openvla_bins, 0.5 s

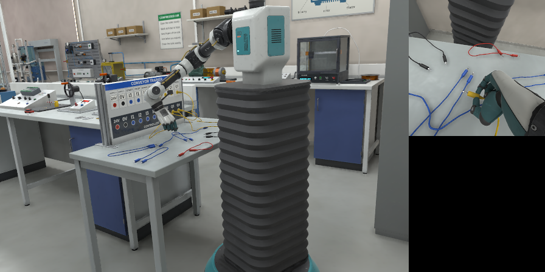R -169 -30 1865, 20 77 61, 58 41 -70, 1, tips 17 35 106, 19 56 108, 7 45 63, -10 43 56, -22 42 50. Base. Camera 1256, -6 -97 -25

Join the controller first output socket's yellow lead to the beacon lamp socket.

125 114 105 141 144 118 1 128 128 128 128 128 128 128 128 128 128 128 128 128 128 128 128 128 128
